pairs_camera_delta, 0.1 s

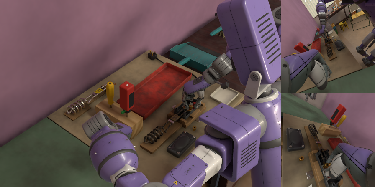R 209 49 1542, -2 77 64, -100 -1 -2, 10, tips 16 29 124, 15 64 126, 7 43 73, -10 41 65. L -60 192 1241, -2 77 64, -49 55 -68, 0, tips 21 -44 80, 17 -46 124, 6 -44 75, -10 -40 66. Base. Camera 1926, 2 -77 -64

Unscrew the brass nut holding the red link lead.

R: position x=+0 y=+0 z=+1 rotation rx=+0.0 ry=-0.2 rz=-0.2 grip=-6 thumb thumb_x=-1 thumb_y=+4 thumb_z=+0 index index_x=+0 index_y=-5 index_z=+0 middle middle_x=-1 middle_y=+0 middle_z=+1 ring ring_x=+0 ring_y=+0 ring_z=+0 | L: position x=+0 y=+0 z=+0 rotation rx=+0.1 ry=+0.1 rz=+0.0 thumb thumb_x=+0 thumb_y=+0 thumb_z=-1 index index_x=-1 index_y=-1 index_z=+1 middle middle_x=+0 middle_y=+0 middle_z=+1 ring ring_x=+0 ring_y=+0 ring_z=+1
